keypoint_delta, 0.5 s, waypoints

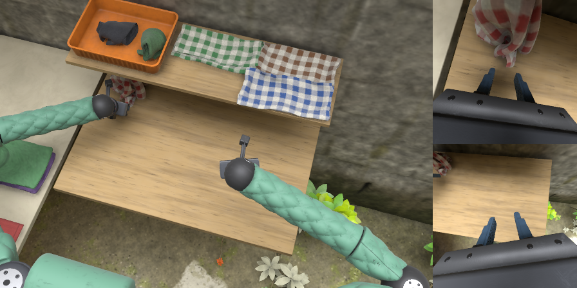R 76 1374 651, 2 84 54, 100 -6 5, 40. L -361 1654 1030, 14 84 53, 96 0 -27, 42. Base. Camera 1705, 0 89 46, 100 -1 0

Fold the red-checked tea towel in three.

R500500500 L520500496495499501504499499
